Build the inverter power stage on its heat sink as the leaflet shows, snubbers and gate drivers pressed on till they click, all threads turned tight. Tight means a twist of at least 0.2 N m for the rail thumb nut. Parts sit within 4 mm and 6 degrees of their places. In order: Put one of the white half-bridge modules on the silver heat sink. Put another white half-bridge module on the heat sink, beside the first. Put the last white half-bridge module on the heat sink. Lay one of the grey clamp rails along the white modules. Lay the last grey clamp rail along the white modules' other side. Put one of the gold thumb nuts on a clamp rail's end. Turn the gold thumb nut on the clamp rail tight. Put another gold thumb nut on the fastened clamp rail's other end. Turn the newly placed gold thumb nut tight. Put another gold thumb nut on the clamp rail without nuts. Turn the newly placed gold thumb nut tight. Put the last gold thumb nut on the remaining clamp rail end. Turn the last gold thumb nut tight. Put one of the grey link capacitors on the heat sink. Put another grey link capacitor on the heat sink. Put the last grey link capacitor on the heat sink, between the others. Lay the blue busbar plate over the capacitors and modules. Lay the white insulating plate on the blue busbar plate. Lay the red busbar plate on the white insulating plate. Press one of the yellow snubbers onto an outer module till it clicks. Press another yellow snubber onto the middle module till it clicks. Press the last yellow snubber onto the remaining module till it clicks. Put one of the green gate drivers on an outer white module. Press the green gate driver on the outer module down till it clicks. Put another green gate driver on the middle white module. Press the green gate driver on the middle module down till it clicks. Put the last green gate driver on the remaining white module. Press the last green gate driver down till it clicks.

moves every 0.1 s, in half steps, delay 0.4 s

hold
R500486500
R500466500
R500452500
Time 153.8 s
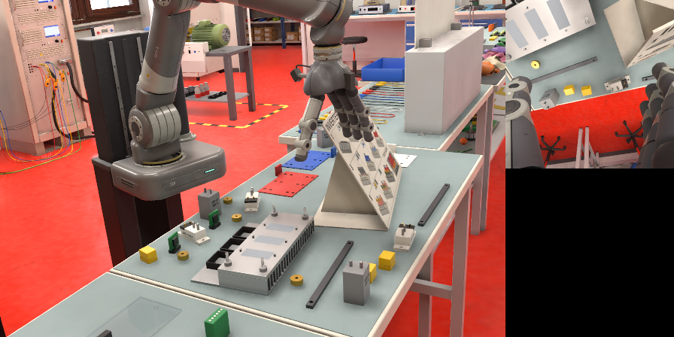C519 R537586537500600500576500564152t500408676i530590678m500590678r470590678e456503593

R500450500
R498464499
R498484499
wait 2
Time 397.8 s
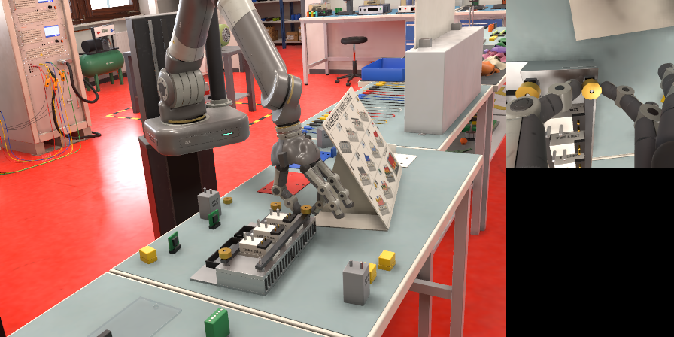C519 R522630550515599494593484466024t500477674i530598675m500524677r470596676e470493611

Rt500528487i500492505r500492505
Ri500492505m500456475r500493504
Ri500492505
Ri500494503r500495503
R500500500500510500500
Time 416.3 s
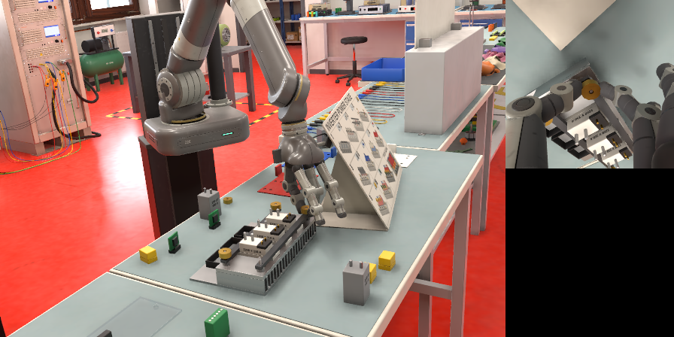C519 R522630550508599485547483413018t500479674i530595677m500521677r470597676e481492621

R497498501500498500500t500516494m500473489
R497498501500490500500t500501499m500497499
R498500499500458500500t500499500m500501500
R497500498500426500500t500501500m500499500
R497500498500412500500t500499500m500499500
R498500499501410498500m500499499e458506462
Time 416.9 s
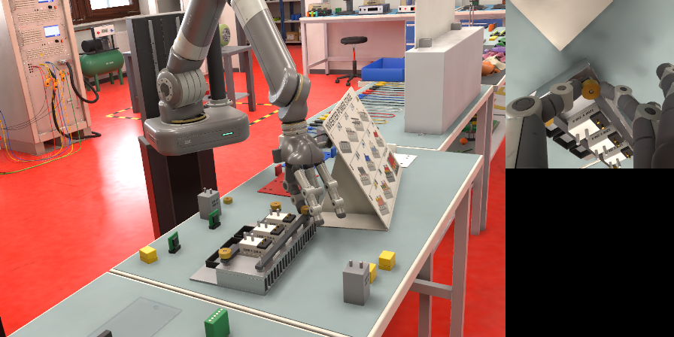C519 R522630550507599486548484414019t500479674i530595677m500521678r470597676e481492621

R498500499503428499500t500506498i500527483m500484494r500525484
R500500500501462498500t500519493i500521487m500467485r500519488
R500500500500490500500t500529486i500507495m500453473r500506496
R499500502i500495503m500455474r500494504
Rt500528487i500492505m500455474r500492505
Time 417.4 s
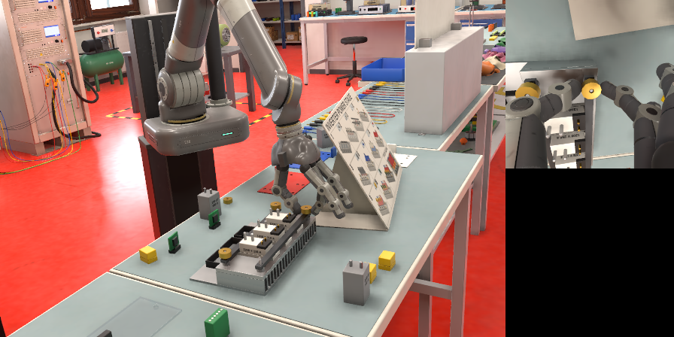C519 R521630550515599494592484465024t500476674i530596676m500524678r470598675e471493612

Ri500492505r500492505
Ri500492505r500492505
Ri500492505r500492505
Ri500493504r500494503
R501500503500510500500
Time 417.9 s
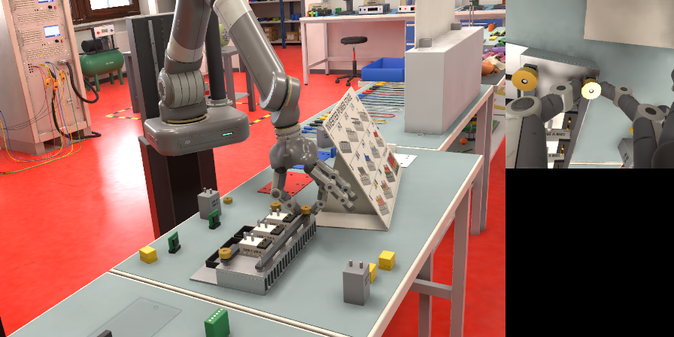C519 R522630549515599495595484474019t500479674i530608670m500521677r470608670e470493611

R501500503500530500500
R501498503500546500500r500497501
R501498503498552499500
R501498503498554499500
R501498503500552500500
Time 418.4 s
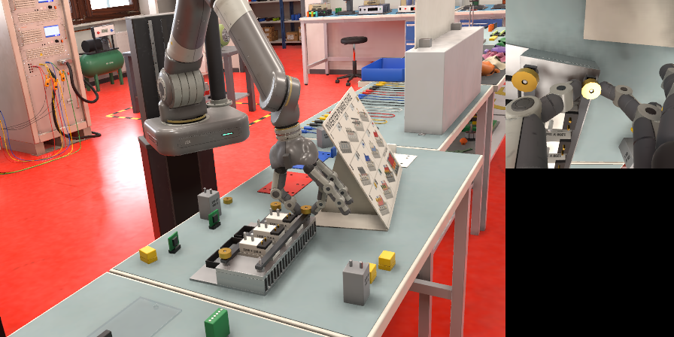C519 R522630550515599494593484467019t500479674i530598676m500521677r470598675e472493612

R502498501500552500500
R502498501498554499500
R502498501498542499500
R502498501500520500500
hold
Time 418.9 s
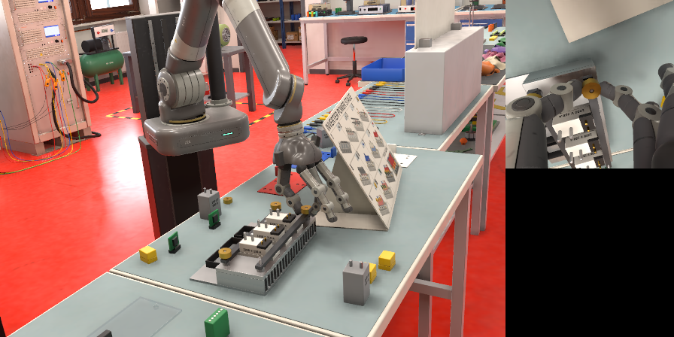C519 R522630550510599488567484427018t500479674i530597676m500521677r470595676e479492619

hold
R500498500500498500500t500522490i500499500m500462481r500499500
R500498500500490500500t500509497m500485495
R500500500500458500500t500499500i500501500m500501500r500501500
R498500499500426500500i500501500m500499500r500501500
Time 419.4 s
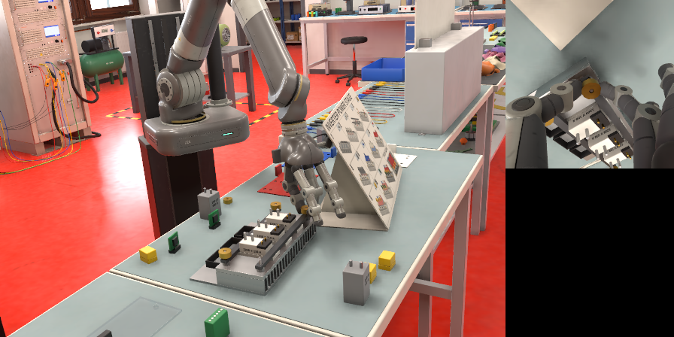C519 R522630550507599486546484413018t500479674i530597676m500521677r470595676e482492621

R498500499501414498500t500499500m500500499
R498500499501412498500
R498500499500428500500t500506499i500525483m500484495r500526483
R499500497500466500500t500518494i500519488m500467486r500521488
R500500500501492498500t500528487i500506496m500454474r500508496
